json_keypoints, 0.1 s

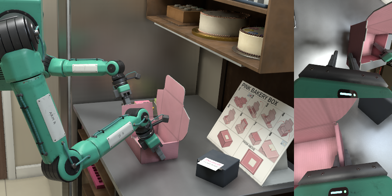R 587 -34 27, 53 10 -84, 14 -99 -3, 9. L 511 254 99, 29 -39 -88, 2 -91 41, 35. Base. Camera 175 -1440 794, 22 91 -34, 97 -22 5
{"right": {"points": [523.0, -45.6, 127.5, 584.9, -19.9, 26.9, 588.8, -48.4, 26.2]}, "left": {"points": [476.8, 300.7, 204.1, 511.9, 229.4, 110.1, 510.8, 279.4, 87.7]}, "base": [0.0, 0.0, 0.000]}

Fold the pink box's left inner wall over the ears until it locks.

{"right": {"points": [522.3, -42.4, 124.5, 585.1, -21.1, 23.8, 588.5, -45.3, 23.8]}, "left": {"points": [482.8, 265.6, 215.2, 518.2, 190.3, 123.1, 517.0, 248.5, 97.1]}}
